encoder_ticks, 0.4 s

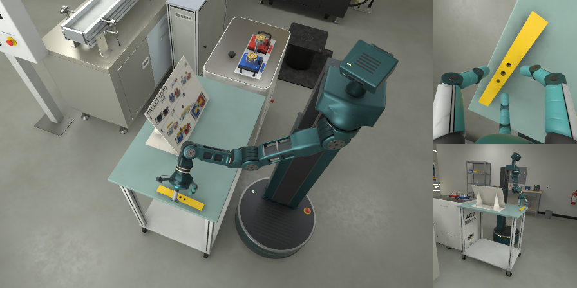R joints 70 48 61 43 -87 119, 363 -507 896, 13 -1 -99, -99 5 -13, 64, tips 0 -40 152, 35 20 153, -35 20 152. Torso joints 636. Base. Camera 836 -226 2128, -53 -15 -83, -35 94 5
2845,2589,2741,2540,1061,3398,64,0,-40,152,35,20,153,-35,20,152,636,0,0,2048

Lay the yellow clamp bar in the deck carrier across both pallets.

2846,2578,2694,2544,1103,3357,54,0,-38,152,31,18,152,-33,18,152,636,0,0,2048
